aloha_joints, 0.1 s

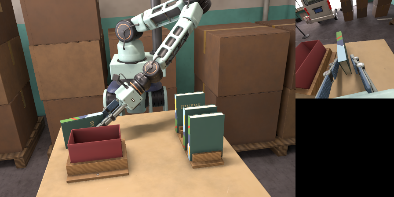R joints -63 67 -55 125 -27 12 125, 475 -114 63, 31 -75 -58, -93 -38 -1, 44. Torso joints 439. Base. Camera 1363 83 516, -93 -1 -38, 1 100 -6
[-1.106, 1.169, -0.951, 2.190, -0.477, 0.208, 2.187, 0.32, 0.439, 0.000, 0.000, 0.000]

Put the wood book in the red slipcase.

[-1.000, 0.968, -0.930, 2.213, -0.527, 0.208, 2.067, 0.32, 0.439, 0.000, 0.000, 0.000]
